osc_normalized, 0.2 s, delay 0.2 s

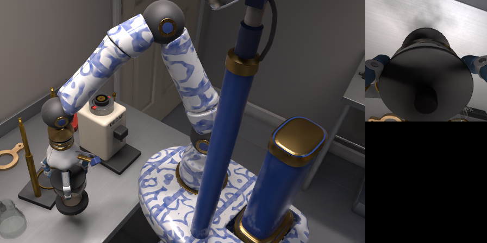R 302 306 205, 1 0 -100, 5 100 0, 85, tips 0 -54 147, 45 26 147, -39 23 147. Base. Camera -325 655 1073, 44 -60 -67, -74 -67 11

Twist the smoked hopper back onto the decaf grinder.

[0.117, -0.171, 0.210, -0.011, 0.005, 0.074, 0.02, 0.000, 0.000, 0.000, 0.000, 0.000, 0.000, 0.000, 0.000, 0.000, 0.000, 0.000, 0.000]
